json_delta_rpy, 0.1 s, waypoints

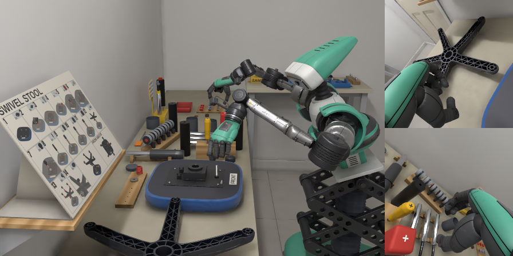R 570 -211 274, 17 -26 -95, 96 -18 23, 50, tips 15 14 124, 24 80 125, 6 80 125, -10 41 66, -21 39 60. L 544 415 233, 7 -2 -100, -50 -86 -2, 11, tips 18 -29 106, 17 -65 108, 7 -43 74, -10 -40 66, -21 -39 59. Base. Camera 488 1683 777, 10 -94 -32, -99 -10 -2

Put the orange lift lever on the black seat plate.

{"right": {"position": {"x": -0.5, "y": 0.2, "z": 0.6}, "rotation": {"roll": 0.6, "pitch": 0.3, "yaw": -0.6}, "grip": 0.54, "thumb": {"thumb_x": 0.2, "thumb_y": -1.2, "thumb_z": -0.1}, "index": {"index_x": 0.1, "index_y": 0.7, "index_z": -0.1}, "middle": {"middle_x": 0.0, "middle_y": 0.7, "middle_z": 0.1}, "ring": {"ring_x": -0.1, "ring_y": 0.0, "ring_z": -0.6}, "little": {"little_x": 0.1, "little_y": -0.5, "little_z": 0.1}}, "left": {"position": {"x": 0.8, "y": -0.2, "z": 0.1}, "rotation": {"roll": 0.5, "pitch": 0.7, "yaw": 0.0}, "thumb": {"thumb_x": 0.1, "thumb_y": -0.7, "thumb_z": 0.6}, "index": {"index_x": -0.3, "index_y": 0.0, "index_z": -0.1}, "middle": {"middle_x": -0.5, "middle_y": 0.0, "middle_z": -0.5}, "ring": {"ring_x": 0.1, "ring_y": -0.1, "ring_z": -0.3}, "little": {"little_x": 0.4, "little_y": 0.0, "little_z": -0.9}}, "base": {"forward": 26.1, "left": 0.0, "turn_left": 0.0}}
